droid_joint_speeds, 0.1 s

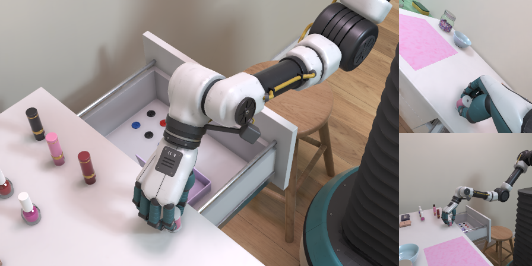R joints 37 4 73 15 -68 -17, 645 -231 831, 7 2 -100, 96 25 7, 14, tips 15 32 124, 21 61 126, 4 60 125, -12 62 122, -28 64 109. Torso joints 337. Camera 978 166 1669, -45 -45 -77, -69 73 -2

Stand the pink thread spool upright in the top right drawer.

[0.02, 0.00, -0.01, 0.00, 0.00, 0.00, 1.00, -0.005, -0.009, 0.000, 0.000, -0.020, 0.001, 0.000, -0.020, 0.001, 0.000, -0.021, 0.000, 0.000, -0.017, 0.000, 0.000]
